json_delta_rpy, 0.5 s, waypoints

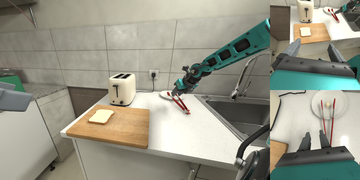R 406 -555 112, 58 -26 -78, -41 -91 0, 32. L 361 51 265, 38 -74 -56, -89 -46 0, 94. Camera 117 -52 327, 78 -52 -35, -56 -83 0

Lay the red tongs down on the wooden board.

{"right": {"position": {"x": -1.8, "y": -29.6, "z": -16.7}, "rotation": {"roll": -1.1, "pitch": -2.1, "yaw": -3.7}, "grip": 0.58}, "left": {"position": {"x": 0.1, "y": 0.0, "z": 0.0}}}
